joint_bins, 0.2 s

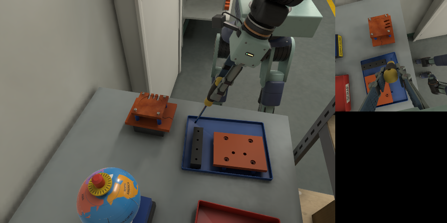R joints 13 23 0 119 -29 37 101, 438 -182 170, 1 -31 -95, -100 1 -1, 31. Torso joints 396. Base. Camera 902 -241 589, -65 -12 -75, -14 99 -3

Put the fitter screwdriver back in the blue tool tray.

130 133 133 130 137 122 125 49 128 128 128 128
